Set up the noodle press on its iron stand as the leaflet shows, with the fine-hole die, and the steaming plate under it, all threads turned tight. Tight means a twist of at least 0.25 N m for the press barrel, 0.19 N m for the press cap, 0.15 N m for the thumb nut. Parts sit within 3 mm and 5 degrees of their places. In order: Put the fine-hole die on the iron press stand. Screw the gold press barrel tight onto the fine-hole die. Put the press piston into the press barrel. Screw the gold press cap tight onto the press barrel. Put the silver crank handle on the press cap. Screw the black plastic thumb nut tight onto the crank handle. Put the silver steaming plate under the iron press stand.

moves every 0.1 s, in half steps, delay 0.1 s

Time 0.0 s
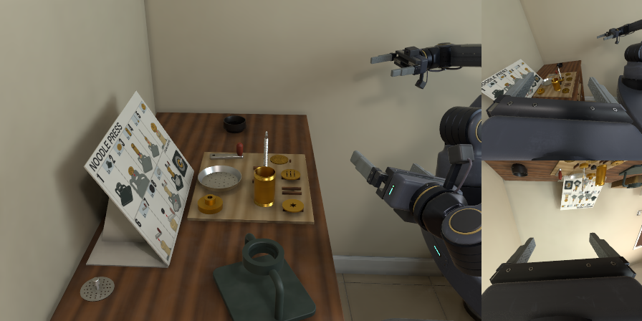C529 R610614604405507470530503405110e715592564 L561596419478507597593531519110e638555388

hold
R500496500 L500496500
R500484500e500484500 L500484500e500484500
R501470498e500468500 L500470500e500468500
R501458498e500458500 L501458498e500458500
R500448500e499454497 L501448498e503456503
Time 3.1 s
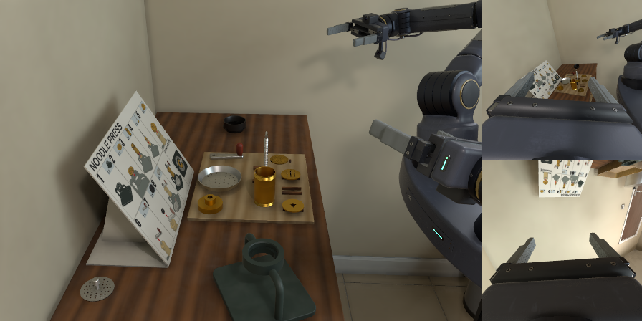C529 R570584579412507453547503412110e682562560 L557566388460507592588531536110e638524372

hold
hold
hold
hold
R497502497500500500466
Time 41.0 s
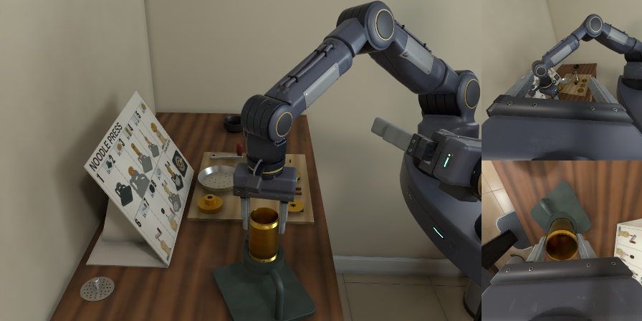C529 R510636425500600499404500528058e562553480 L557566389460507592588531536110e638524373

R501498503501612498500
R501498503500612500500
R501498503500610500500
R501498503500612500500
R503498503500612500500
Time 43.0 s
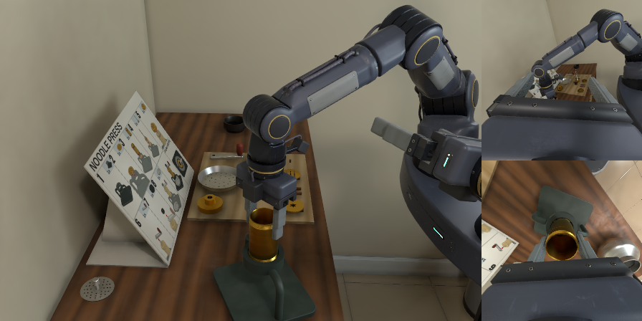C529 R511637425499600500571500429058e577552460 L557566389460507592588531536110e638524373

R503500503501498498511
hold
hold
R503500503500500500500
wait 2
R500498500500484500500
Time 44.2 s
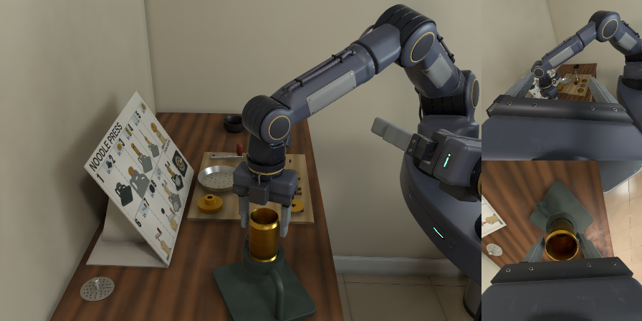C529 R511637425500600500596500473069e574552462 L557566389460507592588531536110e638524373

R503498503498388499500
R504498501500384500500
R502498501500386500500
R501498503500384500500
R501498503500386500500
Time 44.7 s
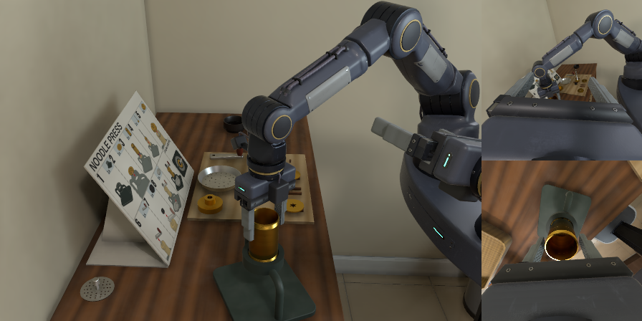C529 R511637425500600500569500572069e570551469 L557566389460507592588531536110e638524373

R503498503500386500500
R504498501498386499500
R501498503500388500500
R501498503500386500500
R501498503500384500500
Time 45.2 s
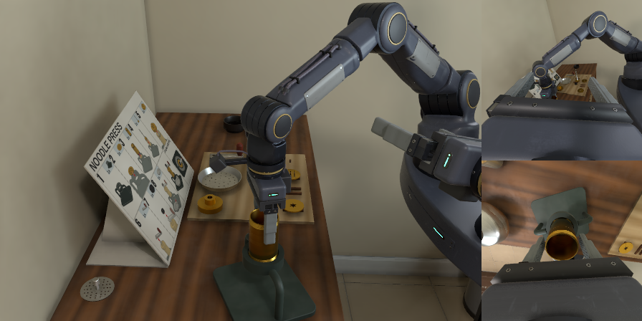C529 R511637425500600500469500595069e566552475 L557566389460507592588531536110e638524373

R501498503500386500500
R502498501500388500500
R503500503500386500500
R503500503498384499500
R501498503498384499500
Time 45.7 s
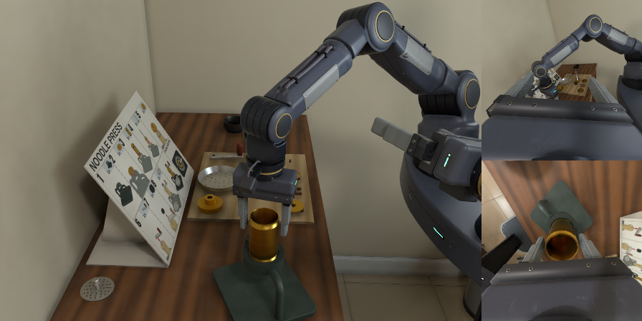C529 R511637425500600500402500518069e561554479 L557566389460507592588531536110e638524373

R501498503499386502500
R503500503499386502500
R503500503500388500500
R502498501500388500500
R500498500500384500500
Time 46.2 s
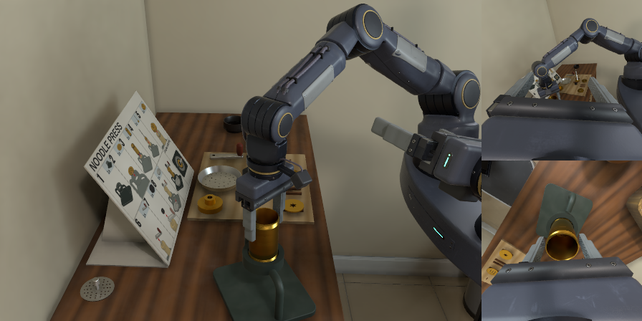C529 R511637425500600500439500421069e557557484 L557566389460507592588531536110e638524373

R501498503500384500500
R503498503500386500500
R503498503498396499500
R501500503498414499500
R501500503499442502481
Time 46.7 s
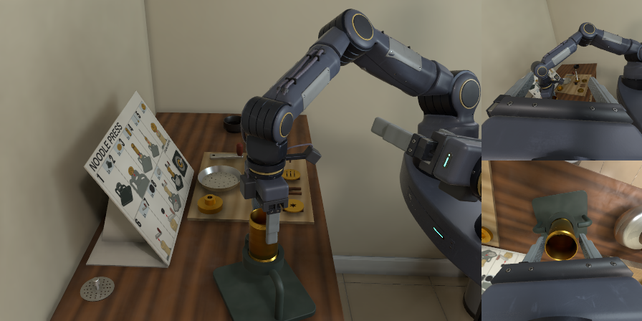C529 R511637425500600500538500408069e554560487 L557566389460507592588531536110e638524373

R502498501499474502500
hold
hold
hold
hold
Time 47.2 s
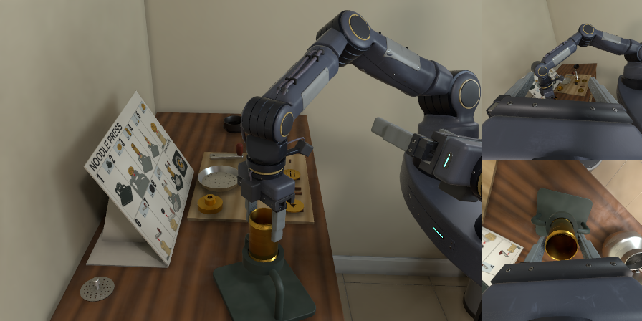C529 R510637425500600500561500421058e553561488 L557566389460507592588531536110e638524373

hold
hold
R503498503500516500500
R503498503500544500500
R503498503500572500500
R503498503500596500500
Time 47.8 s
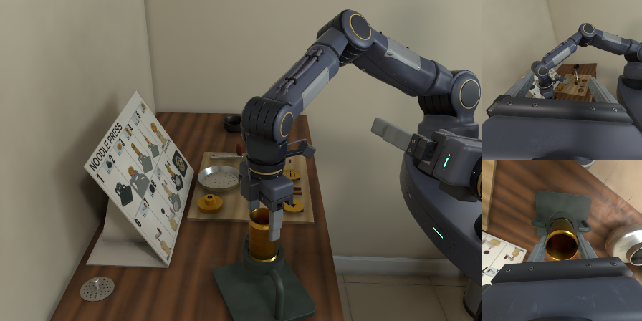C529 R510637425500600500548500412058e554560488 L557566389460507592588531536110e638524373

R503498503500610500500
R503498503500616500500
R503498503500612500500
R503498503500614500500
R503498503500616500500
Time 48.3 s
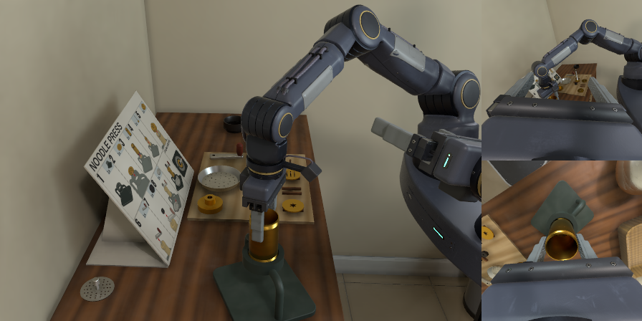C529 R510637425500600500453500412058e557557485 L557566389460507592588531536110e638524373

R504498501500614500500
R503498503500614500500
R503498503500614500500
R501500503500616500500
R501498503501614498500
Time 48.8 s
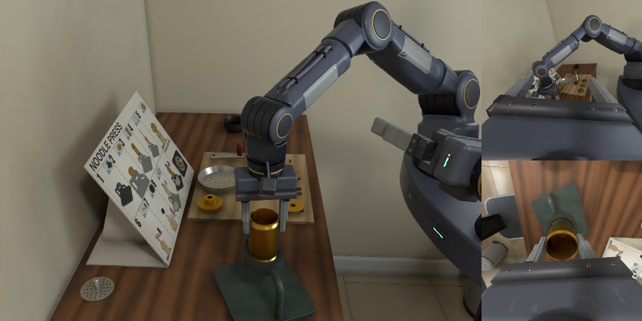C529 R510637425500600500400500501058e561554480 L557566389460507592588531536110e638524373

R501498503501614498500
R501498503500612500500
R501498503500614500500
R501500503500614500500
R501500503500614500500
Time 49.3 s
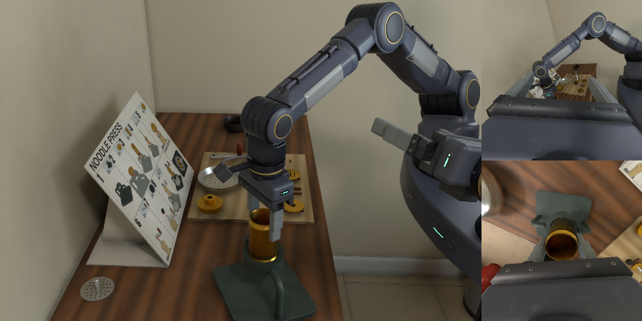C529 R511637425500600500454500589058e565552475 L557566389460507592588531536110e638524373

R501500503500616500500
R501500503500616500500
R501500503500616500500
R501500503500616500500
R501500503500616500500
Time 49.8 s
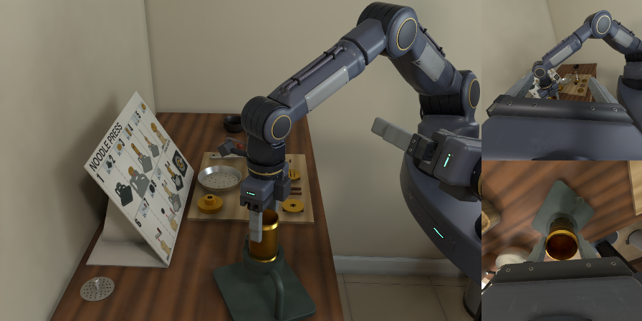C529 R511637425500600500557500582058e570551469 L557566389460507592588531536110e638524373

R501498503500614500500
R501498503502612501500
R501498503502614501500
R501498503500614500500
R501498503500602500500
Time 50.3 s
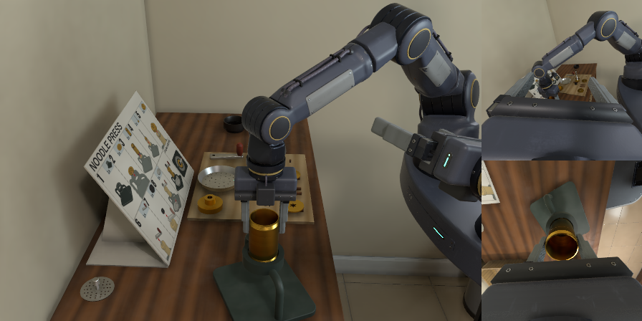C529 R510637425500600500599500487058e574552463 L557566389460507592588531536110e638524373

R503498503500586500500
R503498503500556500500
R503498503500526500500
hold
hold
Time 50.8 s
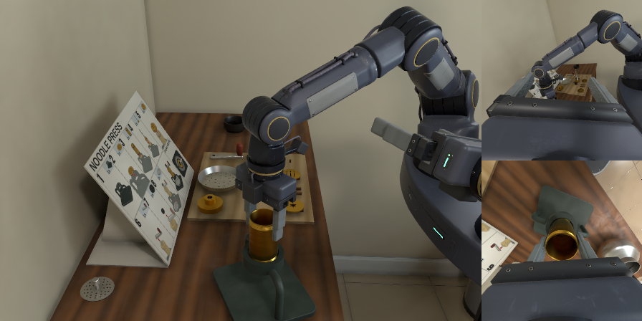C529 R510637425500600500571500430058e577553459 L557566389460507592588531536110e638524373

R503498503500500500511
hold
hold
hold
R502498501500494500500
R500500500500472500500
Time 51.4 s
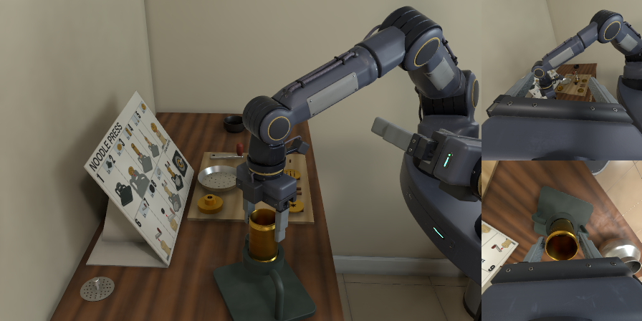C529 R511637425500600500571500429069e577553459 L557566389460507592588531536110e638524373

R501500503500444500500
R501498503500418500500
R501498503500400500500
R501498503499392502500
R501498503499392502500
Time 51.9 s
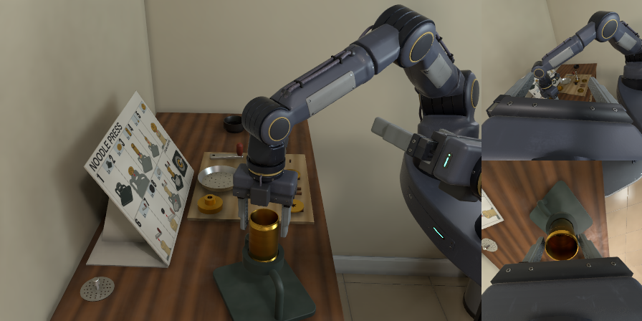C529 R511637425500600500598500481069e574552463 L557566389460507592588531536110e638524373

R503498503500392500500
R503498503501392498500
R501498503500390500500
R501498503498392499500
R503498503500390500500
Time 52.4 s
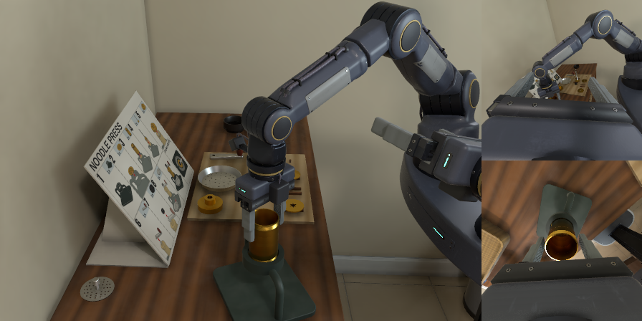C529 R510637425500600500566500575069e570551469 L557566389460507592588531536110e638524373

R501498503500388500500
R502498501500390500500
R501500503500394500500
R503500503500410500500
R504498501500430500481
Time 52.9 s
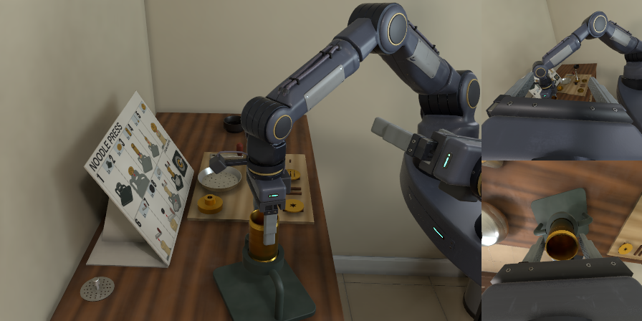C529 R510637425500600500469500595069e565552474 L557566389460507592588531536110e638524373

R502498501500460500500
R501498503
hold
hold
hold
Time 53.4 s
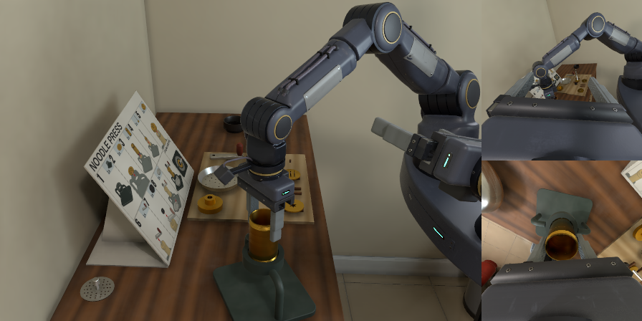C529 R511637425500600500440500580057e564553476 L557566389460507592588531536110e638524373

R501498503500504500500
R501498503500520500500
R501498503500542500490
R501498503500562500500
R501498503500576500500
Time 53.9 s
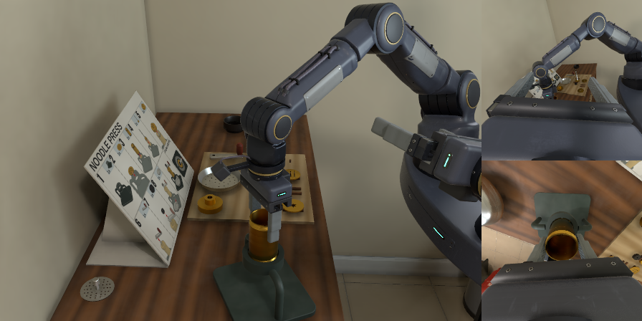C529 R511637425500600500459500591057e565552475 L557566389460507592588531536110e638524373

R501498503500582500500
R501498503500580500500
R501498503500570500500
R504498501500558500500
R504498501499534502500
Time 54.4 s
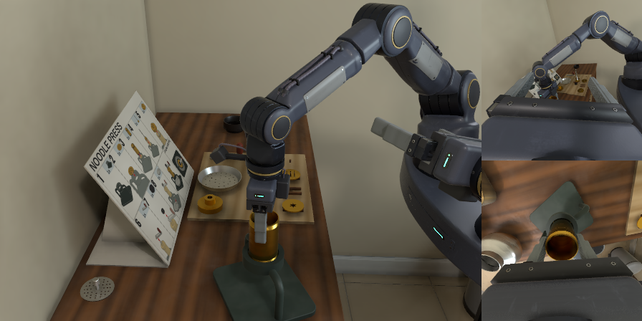C529 R510637425500600500529500596057e568552471 L557566389460507592588531536110e638524373

hold
R504498501498506499500
hold
hold
R503498503500506500512
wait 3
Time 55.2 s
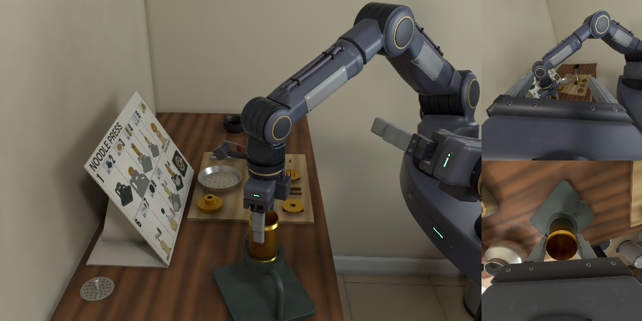C529 R511637425500600500533500594063e568551471 L557566389460507592588531536110e638524373

hold
hold
hold
R502498501
hold
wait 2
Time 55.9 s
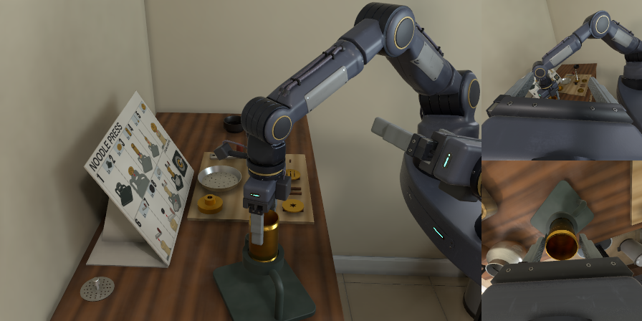C529 R511637425500600500535500594069e568552471 L557566389460507592588531536110e638524373

R501480503
R500458504
R501434509499500502500
R499420521496500505461
R492416550492500516500
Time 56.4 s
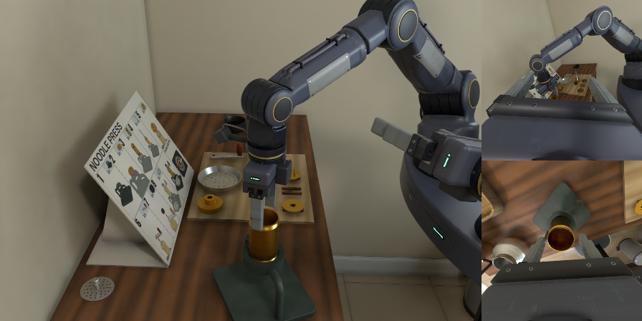C529 R510627426499600499535501594069e570549472 L557566389460507592588531536110e638524373

R487426581488500526500
R487440602484500530500
R489456614484502530500
R497472616493504519500
R504480621504504508500
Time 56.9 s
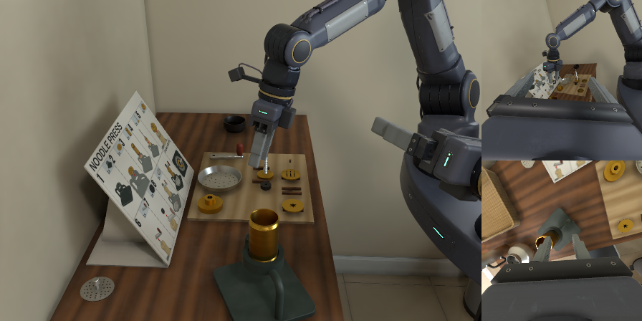C529 R507611450476596488533520592035e583529494 L557566389460507592588531536110e638524373

R508490621507502503500
R513498625508504501500
R517506624509504499500
R519510620509504499500
R521516621511504500500
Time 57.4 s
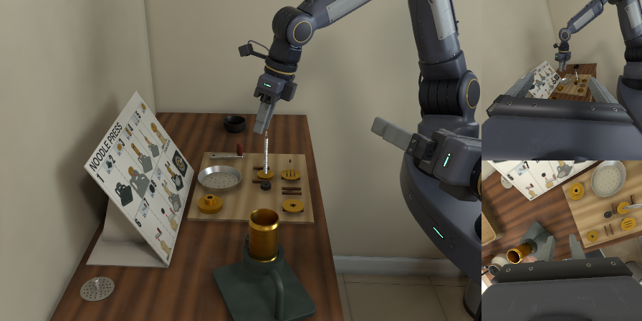C529 R510610483473596495536515592030e592522512 L557566389460507592588531536110e638524373

R523522620510502502500
R525526616508502501500
R527530617508502501500
R527538615507502503500
R527544611507502503500
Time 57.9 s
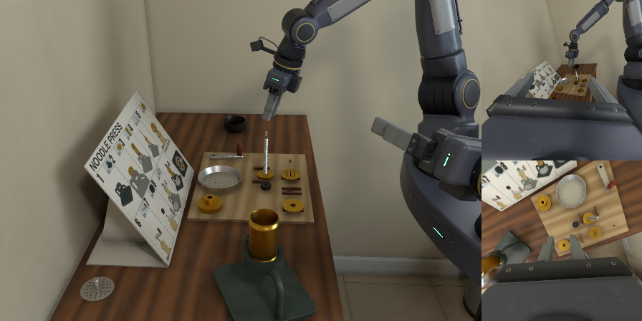C529 R517618515472596503537508592030e599521524 L557566389460507592588531536110e638524373

R522544594509502504500
R517546581513502505500
R508544559511502504500
R501538532507502503500
R499522515
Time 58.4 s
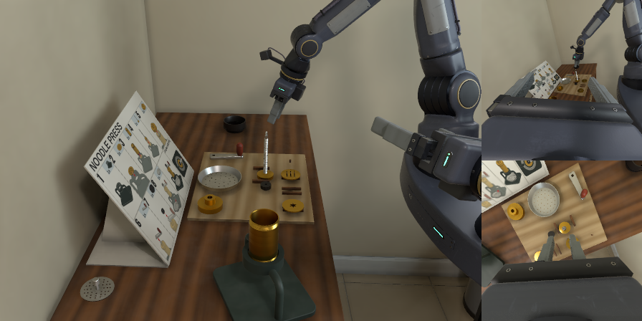C529 R521630536469594512539501592030e598522528 L557566389460507592588531536110e638524373

hold
hold
R502498501
R501502503
R494520504
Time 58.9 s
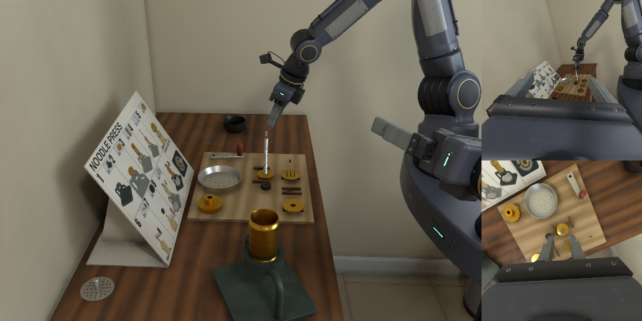C529 R520632537469594513539500592030e595523527 L557566389460507592588531536110e638524373

R490538505
R487546506502500501500
R486544508
R490530505
R495516502
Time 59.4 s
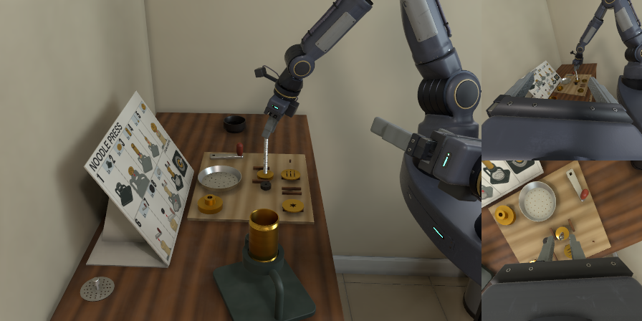C529 R517642539469594514539500592030e586526525 L557566389460507592588531536110e638524373

R499506502
hold
hold
R502498501500500500470
hold
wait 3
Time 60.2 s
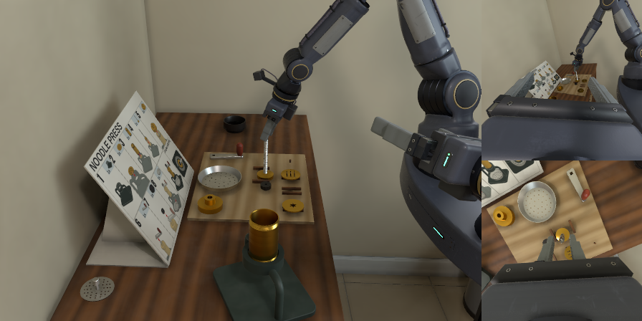C529 R516644539469594514539500592025e584528525 L557566389460507592588531536110e638524373

hold
hold
hold
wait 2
R503500499
hold
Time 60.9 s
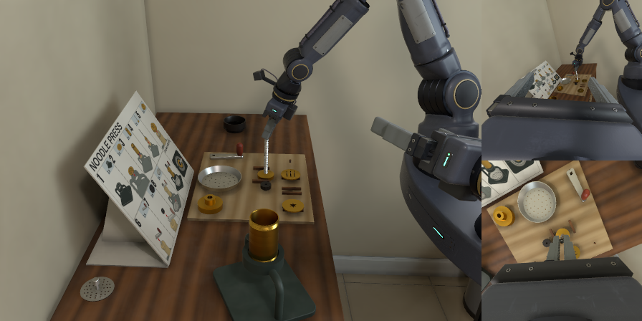C529 R516644539469594514539500592008e584528525 L557566389460507592588531536110e638524373

hold
hold
R502480501
R503458497498500499500
R498428478494496500500
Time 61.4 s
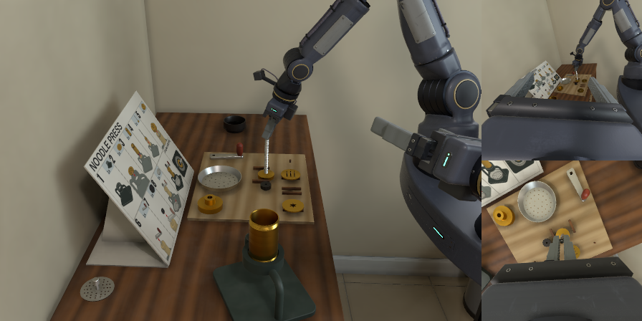C529 R516643539469594514539500592008e585527525 L557566389460507592588531536110e638524373

R496410454492490499500
R493406429492486499500
R493414412492484499500
R492424403496482500500
R491426398497480501500
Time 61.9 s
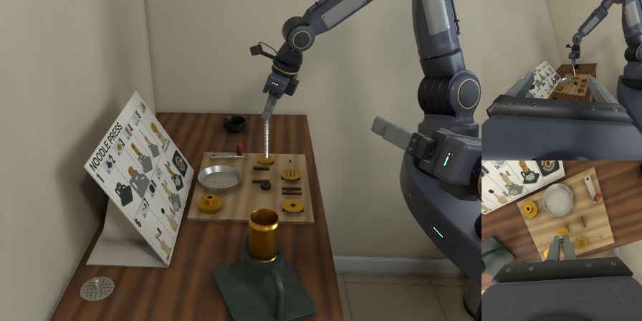C529 R515621524470595505531505595008e598522527 L557566389460507592588531536110e638524373

R493430395497478501500
R494434395497476501500
R495436393497476501500
R497438390499476502500
R497444390499476502500
